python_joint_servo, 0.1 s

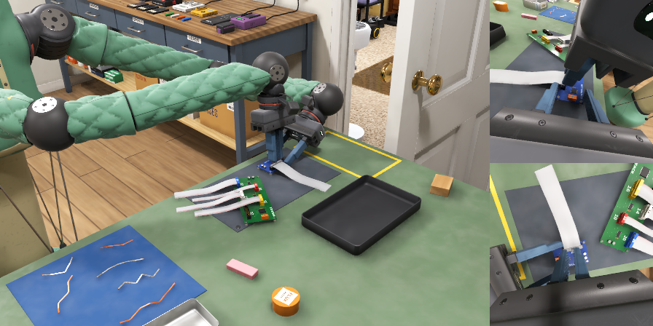R joints 83 -21 -78 48 -116 98 -114, 827 415 39, 16 -11 -98, -2 -99 11, 12. L joints 45 55 -34 81 123 -87 104, 820 440 19, -1 -88 -47, -100 2 -1, 49. Torso joints 567. Camera 1585 -416 670, -63 60 -50, 71 71 -4
right.servo_j([1.451, -0.366, -1.355, 0.839, -2.033, 1.714, -1.982])
right.gripper.move(0.012)
left.servo_j([0.785, 0.962, -0.588, 1.405, 2.154, -1.515, 1.808])
left.gripper.move(0.049)
torso.move(0.567)

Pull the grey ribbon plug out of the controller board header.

right.servo_j([1.439, -0.360, -1.317, 0.817, -1.991, 1.713, -2.001])
right.gripper.move(0.043)
left.servo_j([0.782, 0.961, -0.590, 1.401, 2.150, -1.517, 1.802])
left.gripper.move(0.039)
